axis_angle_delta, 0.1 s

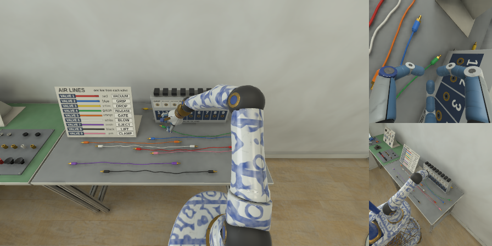R 618 249 918, 25 48 -84, 96 -4 26, 27, tips 0 -22 133, 18 11 133, -18 10 133. Base. Head 0 48. Camera 19 152 1595, 67 0 -74, 0 -100 0

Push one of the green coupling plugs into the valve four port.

position: 0.3 0.2 -0.8; rotation: 0.09 -0.96 0.28 0.4; gripper: 2.6; thumb: 0.0 0.0 0.0; index: 0.0 0.0 0.0; middle: 0.0 0.0 0.0
base: 0.0 0.0 0.0
head: -0.1 0.0
